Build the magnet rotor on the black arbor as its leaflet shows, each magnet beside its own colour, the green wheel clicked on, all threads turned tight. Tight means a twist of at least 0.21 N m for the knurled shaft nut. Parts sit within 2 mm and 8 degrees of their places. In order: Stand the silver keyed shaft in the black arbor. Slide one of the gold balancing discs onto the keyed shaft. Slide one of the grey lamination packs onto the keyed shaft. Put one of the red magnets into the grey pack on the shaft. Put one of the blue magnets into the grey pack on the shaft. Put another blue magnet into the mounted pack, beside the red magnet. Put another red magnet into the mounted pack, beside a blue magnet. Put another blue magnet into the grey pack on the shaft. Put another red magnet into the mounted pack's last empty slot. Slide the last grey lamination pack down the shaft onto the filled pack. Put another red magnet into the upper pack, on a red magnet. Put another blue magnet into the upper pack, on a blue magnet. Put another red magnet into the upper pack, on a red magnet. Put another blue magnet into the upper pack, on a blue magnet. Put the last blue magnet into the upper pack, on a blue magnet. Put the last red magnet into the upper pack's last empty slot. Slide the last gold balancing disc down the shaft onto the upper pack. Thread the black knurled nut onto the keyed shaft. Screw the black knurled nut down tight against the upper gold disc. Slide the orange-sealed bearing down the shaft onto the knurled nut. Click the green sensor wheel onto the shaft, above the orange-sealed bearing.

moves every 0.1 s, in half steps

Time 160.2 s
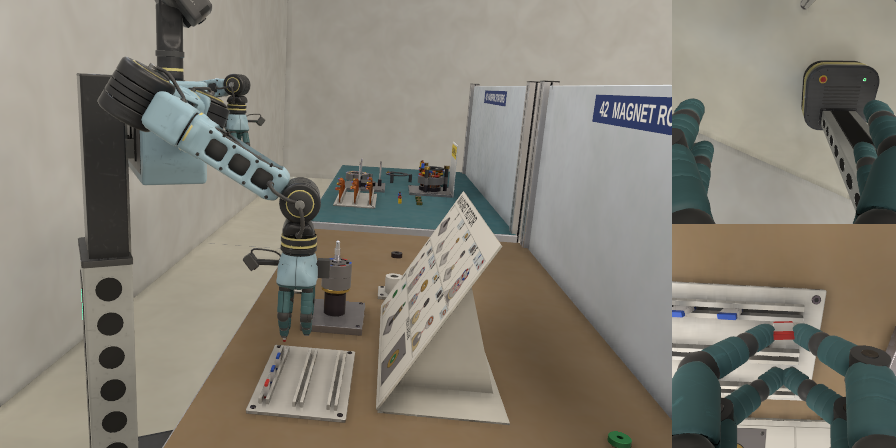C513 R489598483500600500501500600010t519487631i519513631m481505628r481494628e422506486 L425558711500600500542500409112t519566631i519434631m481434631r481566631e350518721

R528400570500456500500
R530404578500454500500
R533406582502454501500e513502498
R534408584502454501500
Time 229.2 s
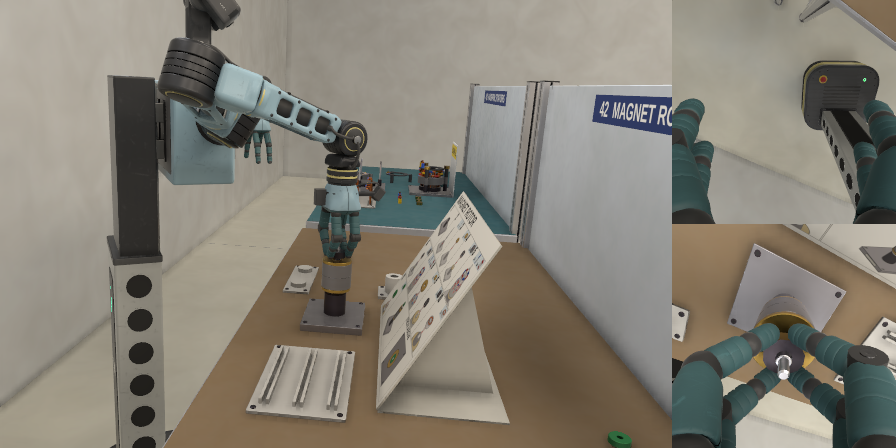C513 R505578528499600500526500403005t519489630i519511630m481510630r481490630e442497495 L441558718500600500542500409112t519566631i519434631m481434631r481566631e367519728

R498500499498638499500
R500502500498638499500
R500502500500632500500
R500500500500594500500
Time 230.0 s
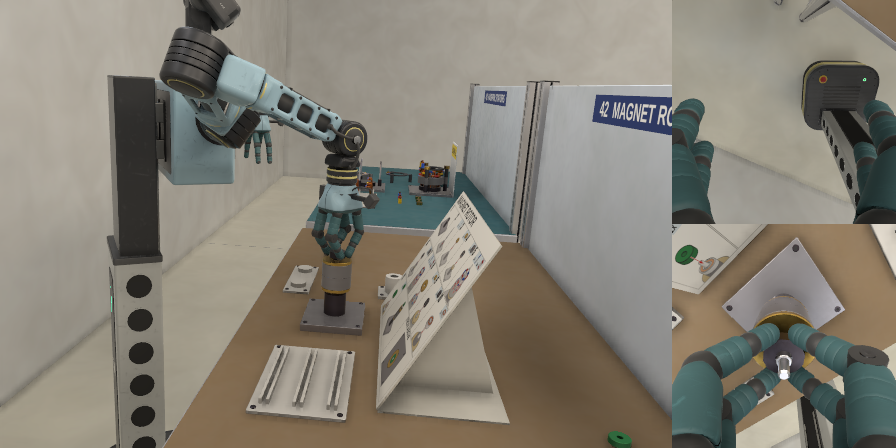C513 R505578528499600500431499428005t519489630i519511630m481510630r481490630e443494496 L441558718500600500542500409112t519566631i519434631m481434631r481566631e367519728

hold
R500500500500498500500t500503499i500494498m500495498r500505498
R500500500500494500500t500499500i500499500m500501500r500501500
R500500500500490500500t500498500i500502500m500502500r500498500
R501500498500484500500t500496500i500504500m500504500r500496500
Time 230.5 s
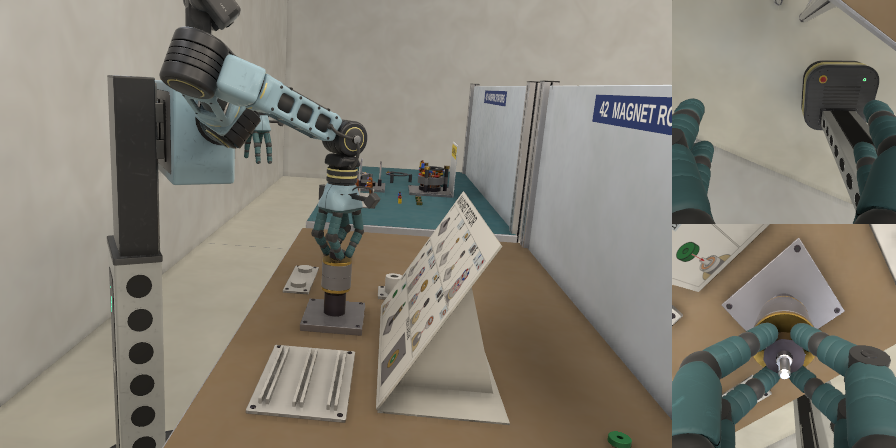C513 R505578528499600500433499425009t519488630i519513631m481512630r481489630e443494496 L441558718500600500542500409112t519566631i519434631m481434631r481566631e367519728

R501500498500466500500t500495500i500504500m500504500r500495500
R501500498500444500500i500503500m500504500r500496500
R498500499500414500500i500502500m500503500r500497500
R498500499500390500500
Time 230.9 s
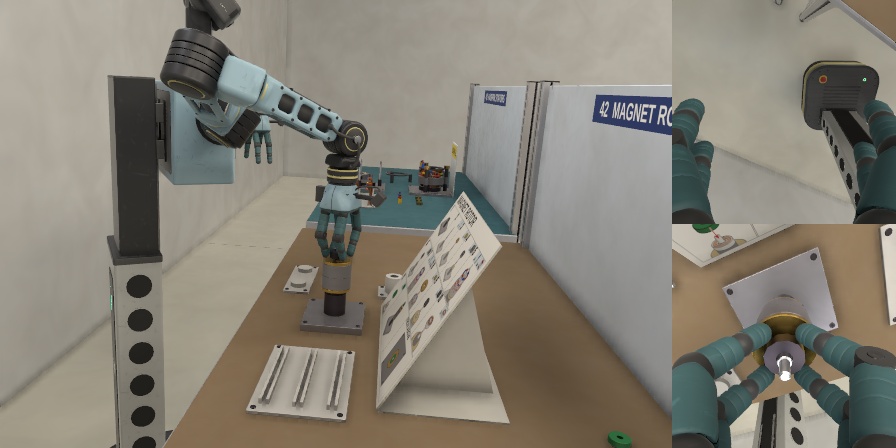C513 R506578528499600499464499407017t519483630i519516631m481516631r481484630e443494496 L441558718500600500542500409112t519566631i519434631m481434631r481566631e367519728

R498500499502374501500e496514495
R498500499502368501500i500501500m500501500
R498500499500366500500t499499500m500501500r500499500
R498498499500364500500i500501500m500502500r500498500
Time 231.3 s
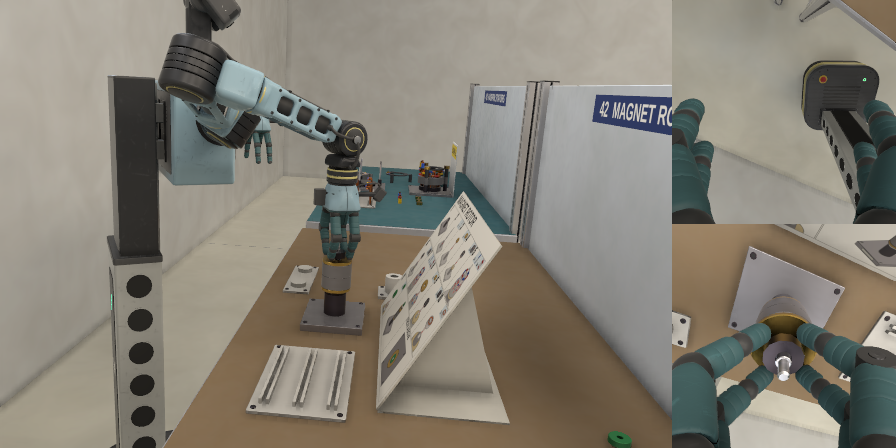C513 R506578527500600499538499408018t519483630i519517631m481517631r481483630e442496495 L441558718500600500542500409112t519566631i519434631m481434631r481566631e367519728

R500498500500364500500t499499501i500501500r500498501
R500500500500364500500e496512495
R498500499500364500500i500501500
R498500499500364500500
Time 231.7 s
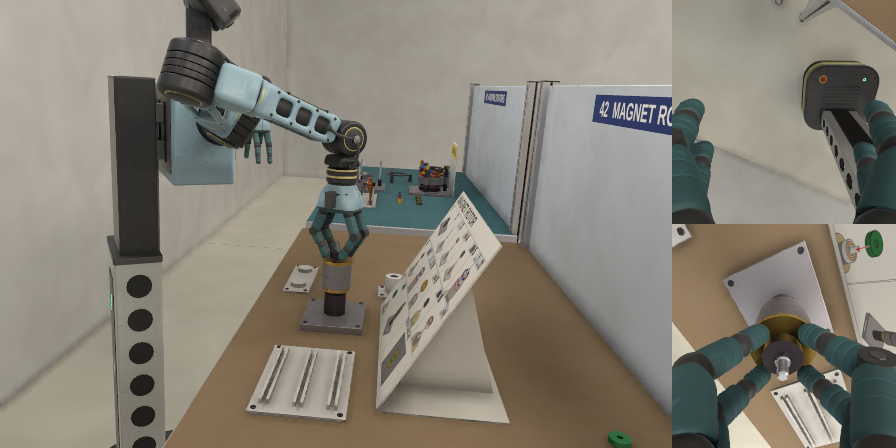C513 R506578527500600499593499463020t518482631i519518631m481518631r481481631e442498495 L441558718500600500542500409112t519566631i519434631m481434631r481566631e367519728

R498500499500364500500
R498500499500364500500e499512497
R498500499500366500500
R498500499500366500500
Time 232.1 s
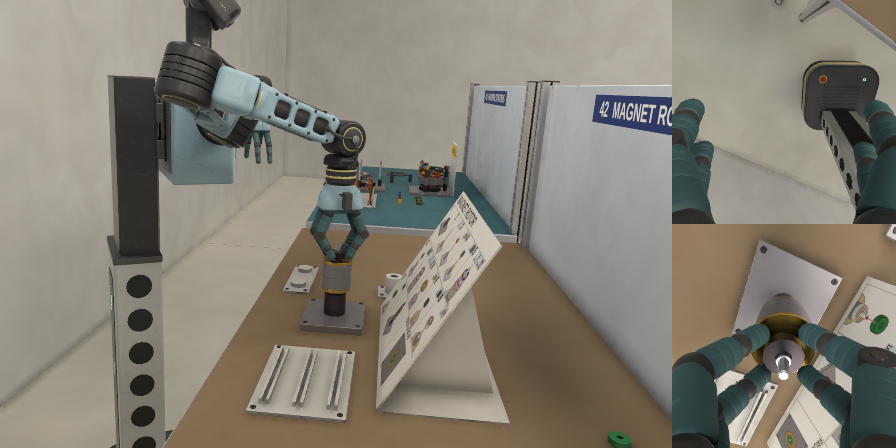C513 R505578527501600500592499539020t518482631i519519631m481519631r481481631e441499494 L441558718500600500542500409112t519566631i519434631m481434631r481566631e367519728

R500500500500364500500
R500498500500364500500e499510497
R500498500500364500500
R498500499500364500500
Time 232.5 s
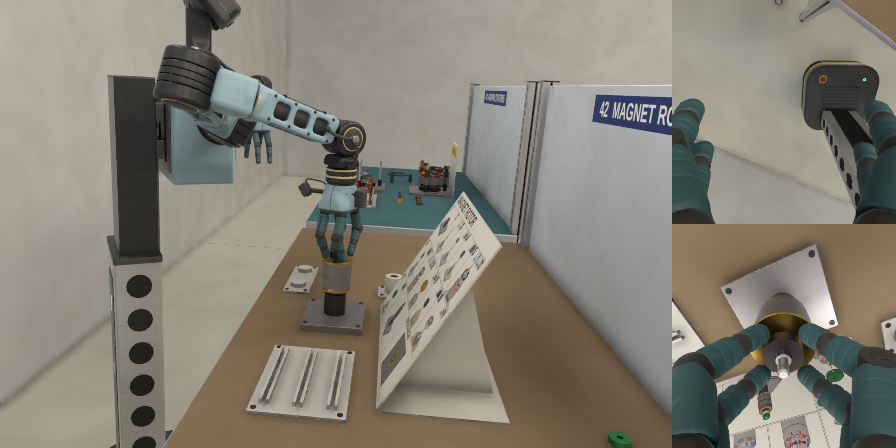C513 R506578527501600501537499593020t518482631i519519631m481519631r481481631e440500494 L441558718500600500542500409112t519566631i519434631m481434631r481566631e367519728

R498500499499364502500
R498500499500364500500e501512498
R499498502500364500500
R499500502500364500500
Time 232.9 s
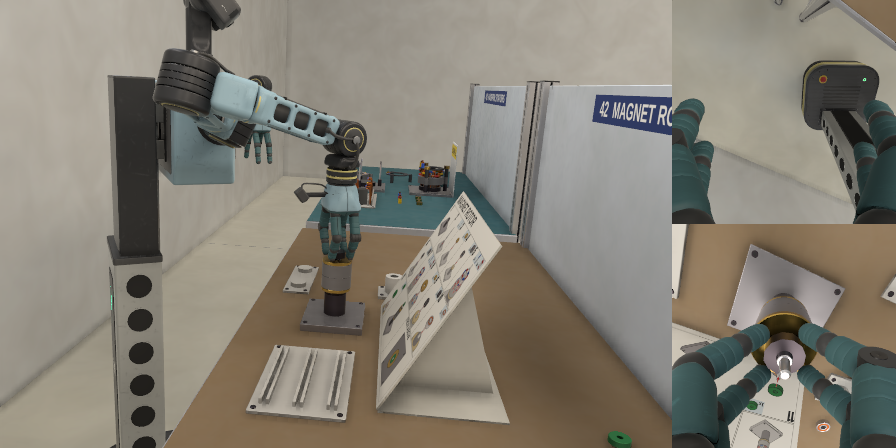C513 R506578528500600501459499591020t518482631i519519631m481519631r481481631e440502494 L441558718500600500542500409112t519566631i519434631m481434631r481566631e367519728

R500500500498364499500
R498500499500364500500e499508497
R498500499500364500500
R498498499500366500500
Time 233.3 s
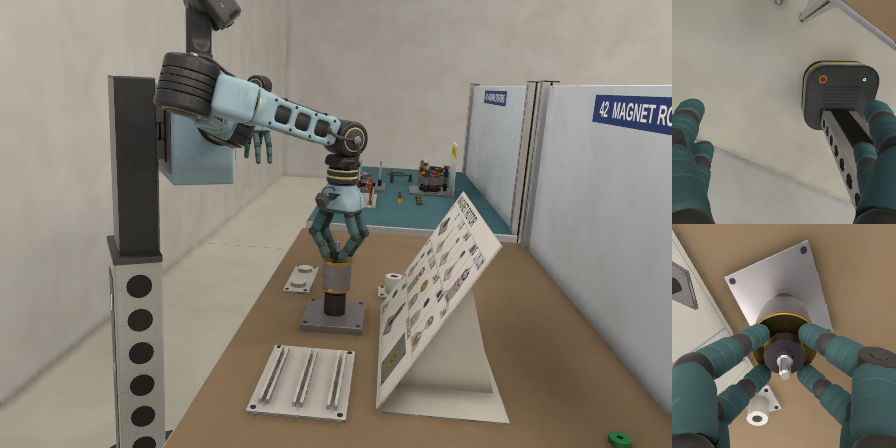C513 R506578528499600501406499535020t518482631i519519631m481519631r481481631e440503493 L441558718500600500542500409112t519566631i519434631m481434631r481566631e367519728

R498500499500366500500
R498500499500372500500e499508497
R498500499500408500500
R500498500501450498500
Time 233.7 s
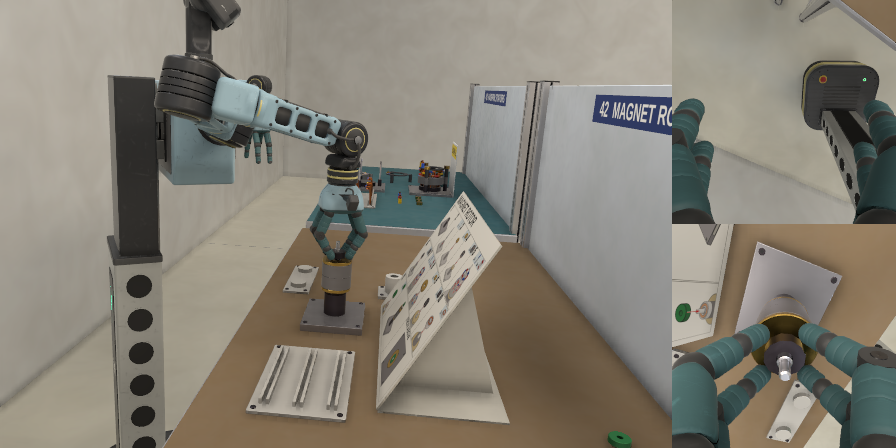C513 R506578527499600500405499470020t518482631i519519631m481519631r481481631e441504493 L441558718500600500542500409112t519566631i519434631m481434631r481566631e367519728

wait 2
R497500501500500500500
hold
R498500499
Rt500506500i500495500m500496501r500505500
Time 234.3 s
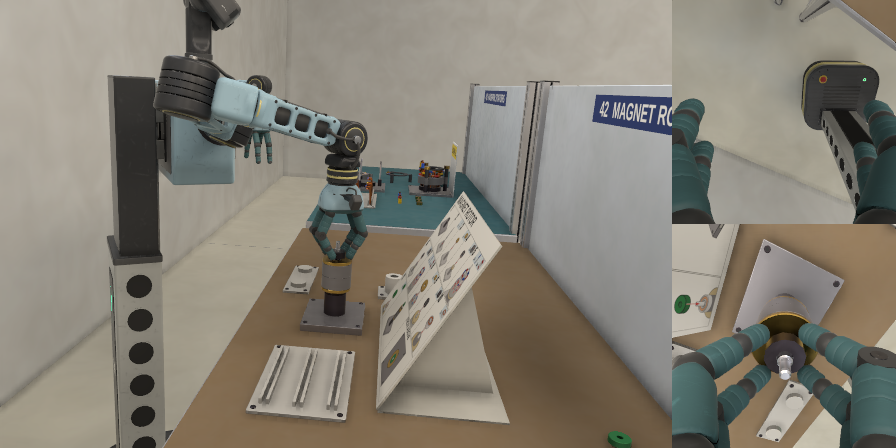C513 R506578528499600500406500466020t518482631i519519631m481519631r481481631e440504493 L441558718500600500542500409112t519566631i519434631m481434631r481566631e367519728

R498500499500502500500
R498500499500504500500t500506500i500495500m500496500r500505500
R498500499500510500500t500504500i500495500m500495500r500505500
R498500499500516500500t500502500i500497500r500503500
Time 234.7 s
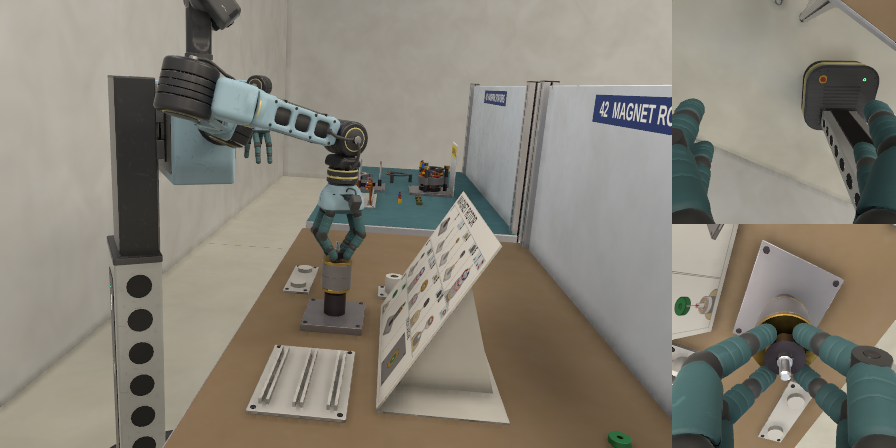C513 R506578527499600500405500469010t518487632i519514631m481515631r481486631e440504493 L441558718500600500542500409112t519566631i519434631m481434631r481566631e367519728

R498500499500534500500t500504498i500495498m500494498r500505498
R498500499500556500500t500507497i500491496m500490496r500509496
R500500500500586500500i500492496
R500498500500610500500e500498500
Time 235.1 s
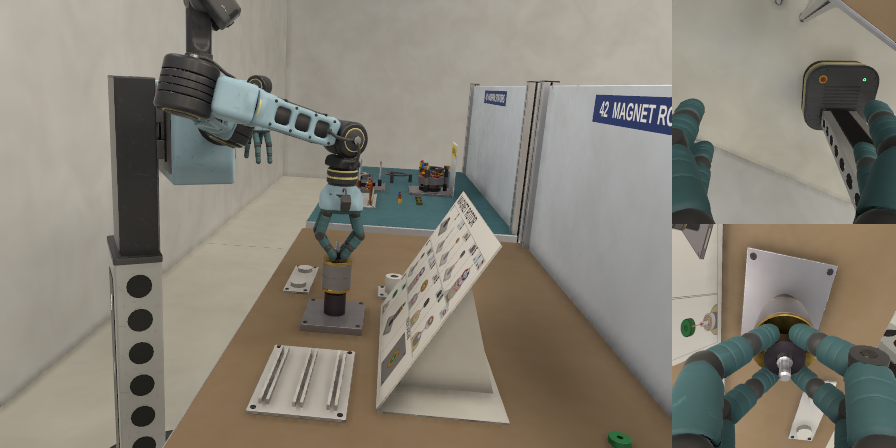C513 R506579527499600500400499497006t518489631i519511630m481513631r481488631e440503493 L441558718500600500542500409112t519566631i519434631m481434631r481566631e367519728

R497498501500626500500t500506497i500492497m500491496r500509496
R497498501500634500500t500506497i500491496m500489495r500510496
R499498502500636500500t500507497i500489496m500488495r500511496
R499498502500636500500r500511495e497494501
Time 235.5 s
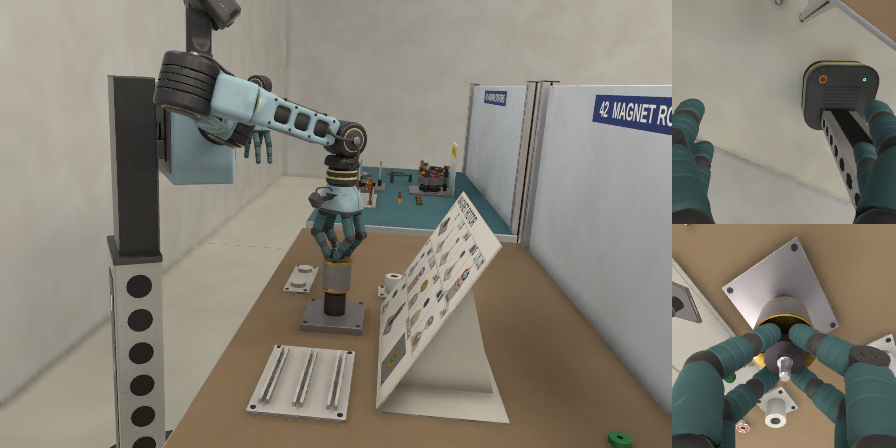C513 R506579527500600501425499566005t519490630i519511630m481512630r481489630e440502494 L441558718500600500542500409112t519566631i519434631m481434631r481566631e367519728

R499498502500636500500
R500498500500636500500r500511495
R500498500500636500500e502496501
R500498500500636500500
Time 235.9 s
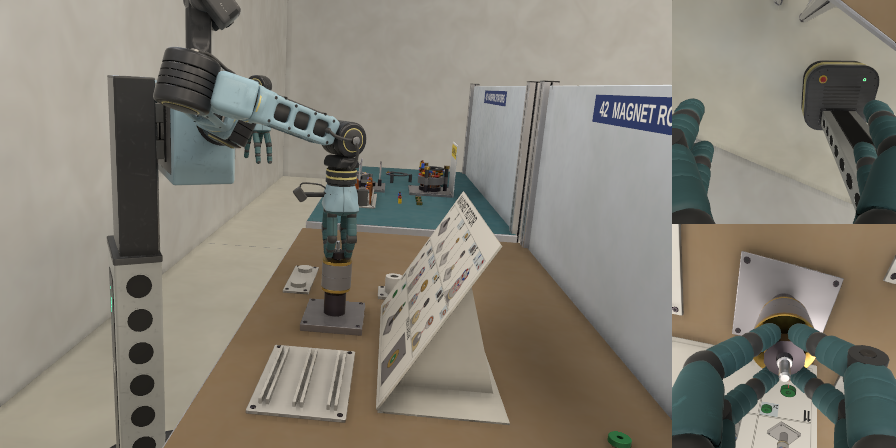C513 R505579527500600500494500600005t519490630i519511630m481512630r481489630e440501494 L441558718500600500542500409112t519566631i519434631m481434631r481566631e367519728

R500498500500636500500
R500498500500636500500
R500498500500636500500e502496501
R498498499500636500500
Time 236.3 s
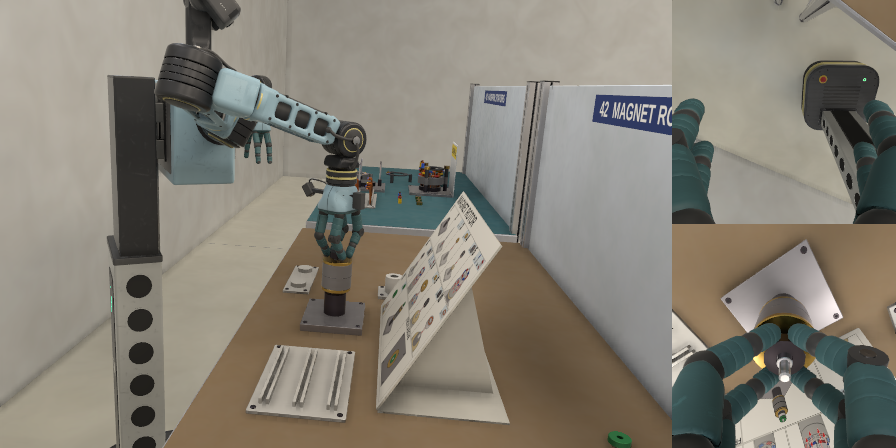C513 R506579527500600500567500574004t519490630i519511630m481512630r481489630e441500494 L441558718500600500542500409112t519566631i519434631m481434631r481566631e367519728

R500498500500636500500
R498498499500636500500
R500498500500636500500e502496501
R500498500500636500500
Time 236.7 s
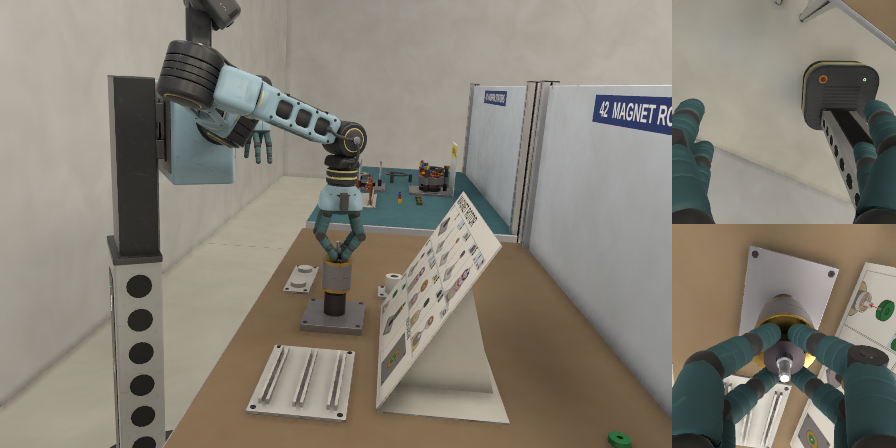C513 R506579527500600500600500505004t519490630i519511630m481512630r481489630e442498494 L441558718500600500542500409112t519566631i519434631m481434631r481566631e367519728

R500498500500636500500
R498498499498636499500
R498498499498636499500
R498498499498636499500e501494503
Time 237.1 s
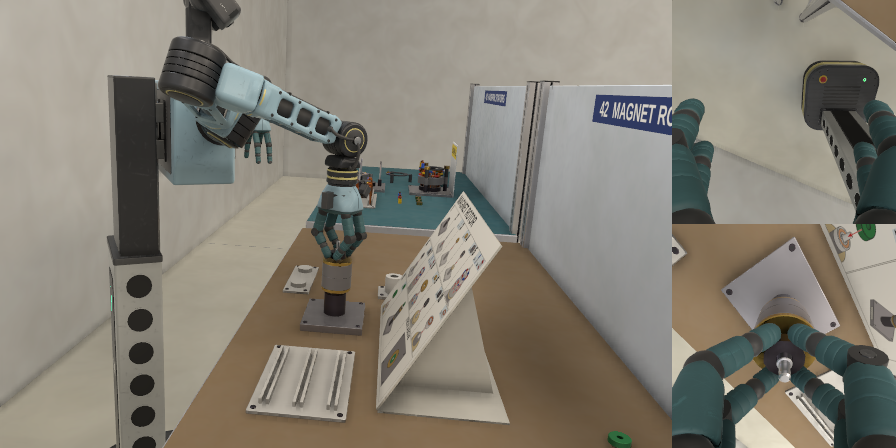C513 R506579528499600499574500432004t519490630i519511630m481512630r481489630e442497495 L441558718500600500542500409112t519566631i519434631m481434631r481566631e367519728

R500498500501636498500
R498498499501636498500
R498498499500636500500
R498498499500636500500e503490504
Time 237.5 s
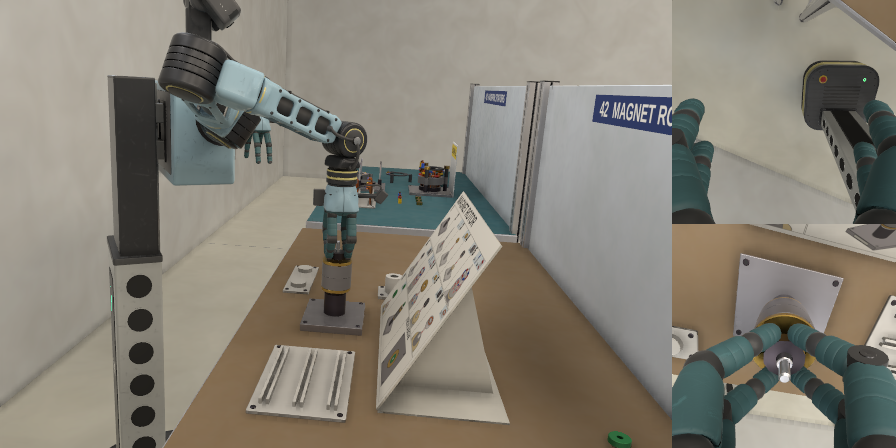C513 R506579527500600500504500400004t519490630i519511630m481512630r481489630e442496496 L441558718500600500542500409112t519566631i519434631m481434631r481566631e367519728

R500498500500636500500i501489495m501489495r501511495
R498498499500628500500
R498498499500592500500
R498498499500550500500
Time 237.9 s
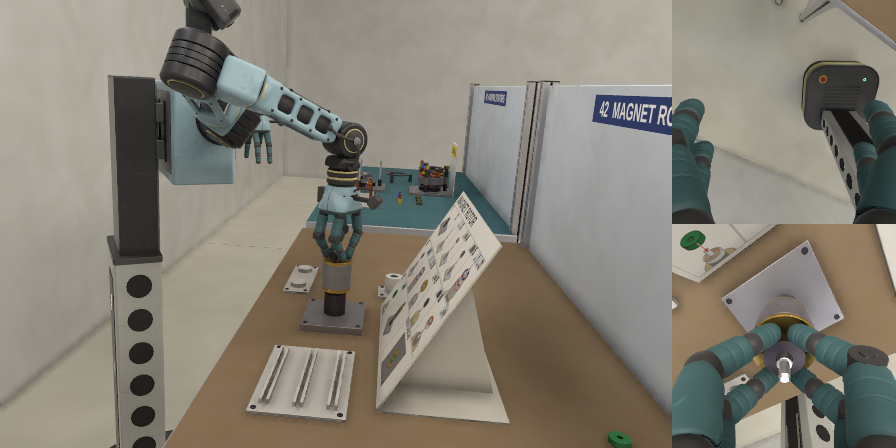C513 R506579527499600500437500423004t519490630i519511630m481512630r481489630e443494496 L441558718500600500542500409112t519566631i519434631m481434631r481566631e367519728

hold
Rt499504499i501493497m501493497r501507497
Ri501493497m501493497r501507497
Ri501493497m501493497r501508497
Ri501493497m501493497r501508497
Rt499504499i501495498m501495498r501506498
R498498499500498500500t500501499i500498499m500498499r500502499
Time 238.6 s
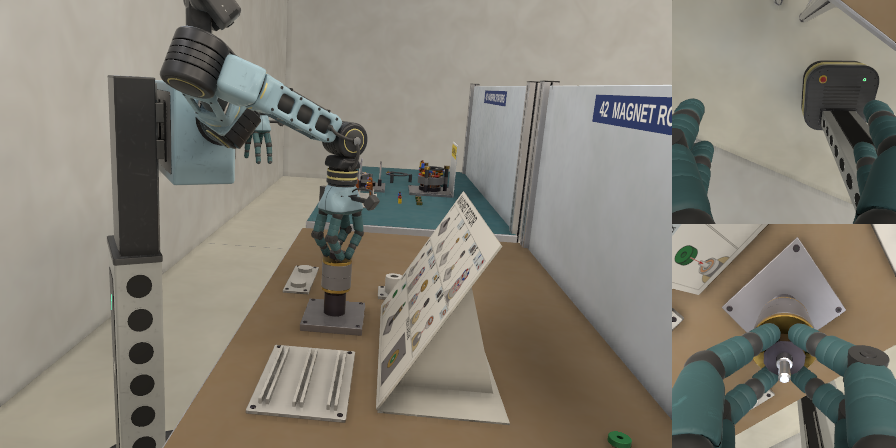C513 R506579527499600500431500428005t519490631i519511630m481512630r481488631e443493496 L441558718500600500542500409112t519566631i519434631m481434631r481566631e367519728

R498496499500496500500t500499500i500501500m500501500r500499500
R498496499500490500500t500497500i500503500m500503500r500497500
R498496499500484500500t500495500i500505500m500505500r500495500
R498498499500466500500t500492500i500507500m500507500r500494500
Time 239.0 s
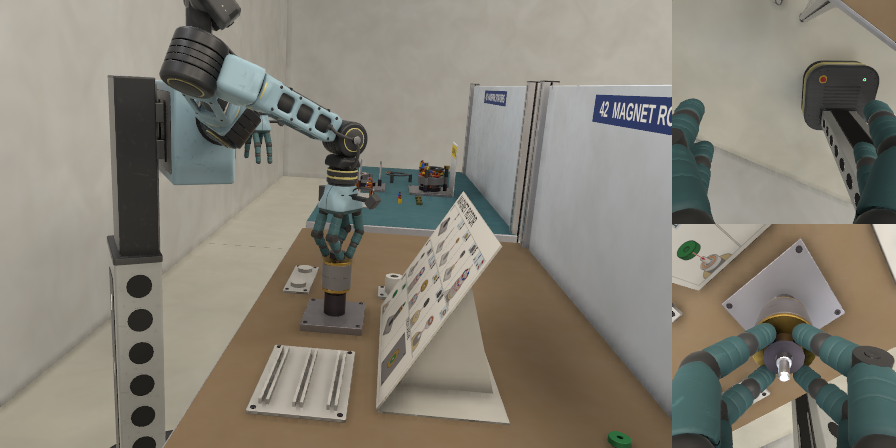C513 R506578527499600500436500424013t519486631i519515631m481516631r481484631e443493496 L441558718500600500542500409112t519566631i519434631m481434631r481566631e367519728

R498498499500446500500t500493500i500506500m500506500r500494500e497510496
R498500499500414500500t500497500i500503500m500502500r500498500
R498500499500390500500
R498500499500374500500
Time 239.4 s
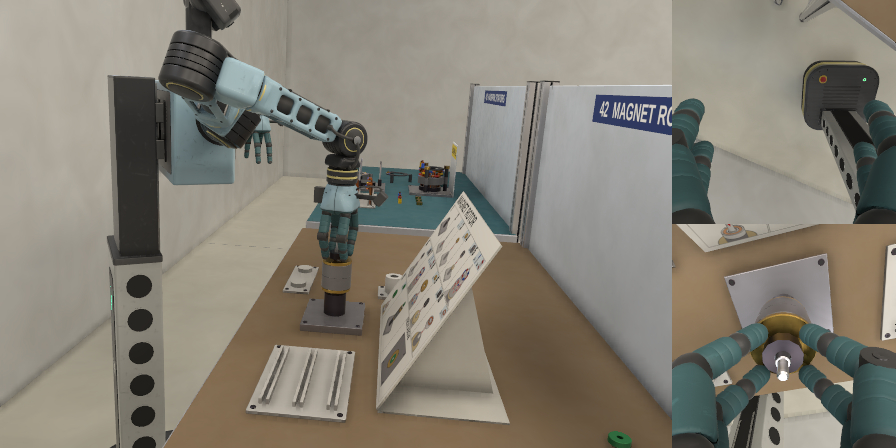C513 R505578527499600500480500402022t519481631i519519631m481520631r481481631e442495496 L441558718500600500542500409112t519566631i519434631m481434631r481566631e367519728

R497500501500368500500m500499500
R499500502500364500500e498514495
R500498500500364500500
R500498500500364500500
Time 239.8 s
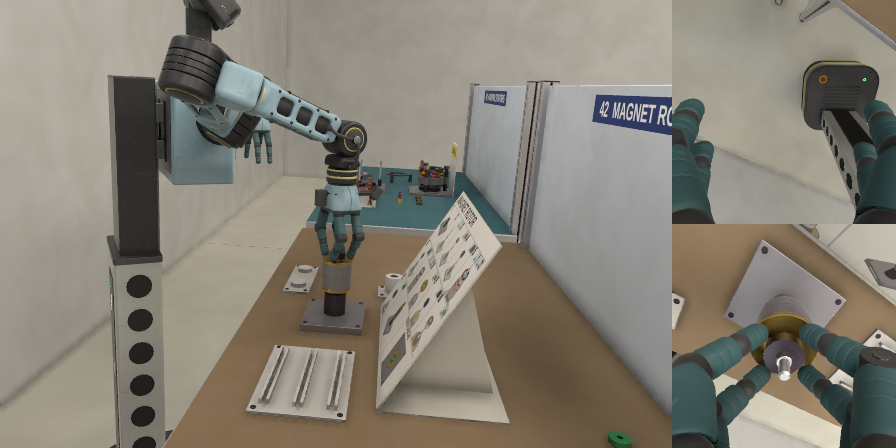C513 R505578527500600499556500417022t519481631i519519631m481519631r481481631e442497495 L441558718500600500542500409112t519566631i519434631m481434631r481566631e367519728

R498500499500364500500
R498500499500364500500e495510497
R498500499500366500500
R498500499500366500500
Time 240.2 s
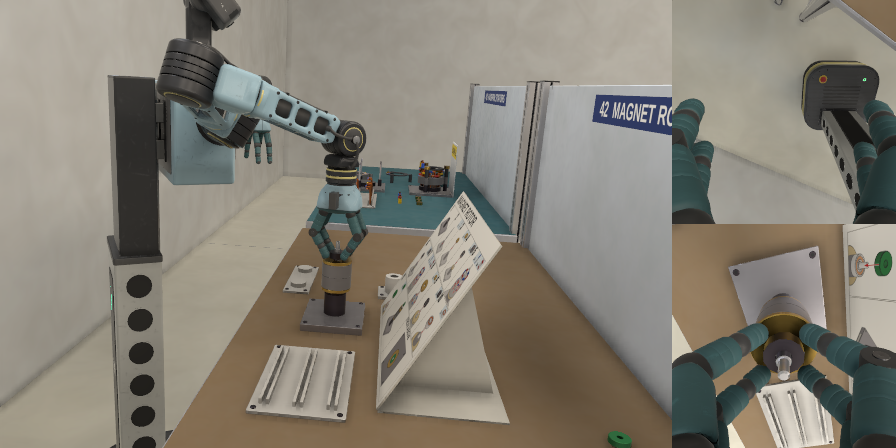C513 R505578527500600499598499481022t519481631i519519631m481519631r481481631e441498495 L441558718500600500542500409112t519566631i519434631m481434631r481566631e367519728

R498500499500364500500
R498500499500364500500e495510497
R498498499500364500500
R500498500500364500500
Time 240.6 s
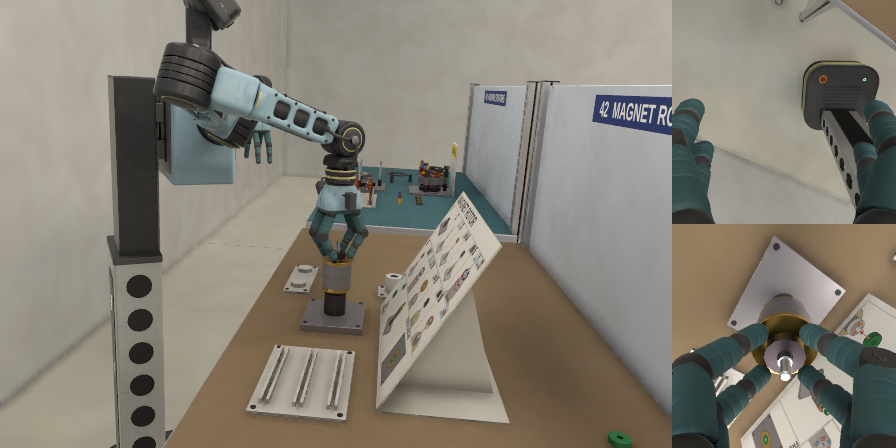C513 R505578527501600500583499556022t519481631i519519631m481519631r481481631e440499494 L441558718500600500542500409112t519566631i519434631m481434631r481566631e367519728

R500498500500364500500
R500500500500366500500e499510497
R498500499500366500500
R498500499500364500500
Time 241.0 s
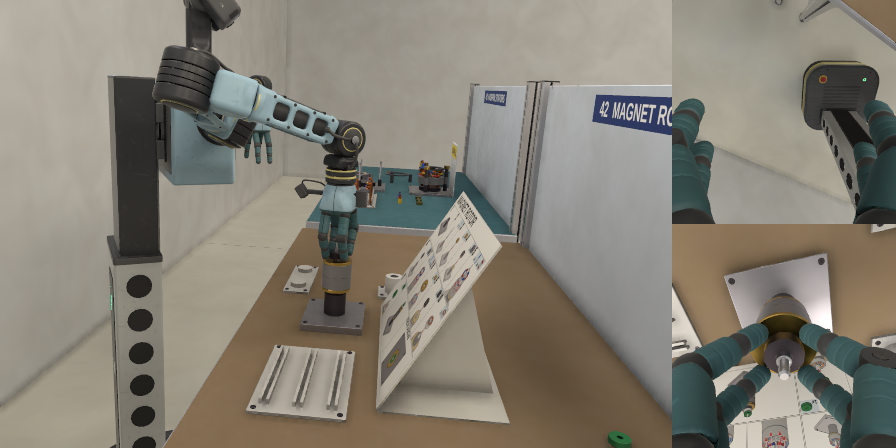C513 R505578527501600501519499598022t519481631i519519631m481519631r481481631e440501494 L441558718500600500542500409112t519566631i519434631m481434631r481566631e367519728

R498500499500364500500
R498500499500364500500e504514497
R500500500500364500500
R500500500498364499500
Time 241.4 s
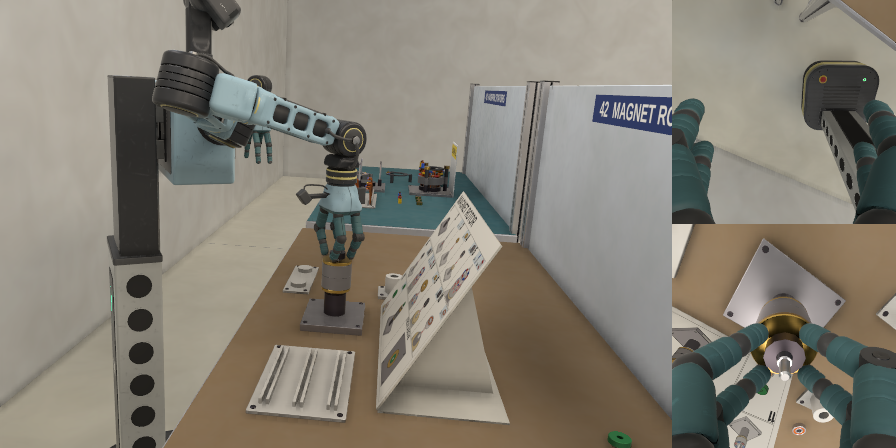C513 R506578527500600501443499582022t519481631i519519631m481519631r481481631e440502494 L441558718500600500542500409112t519566631i519434631m481434631r481566631e367519728

R498500499498364499500
R497500501498364499500
R497498501500366500500e501510498
R497498501500366500500
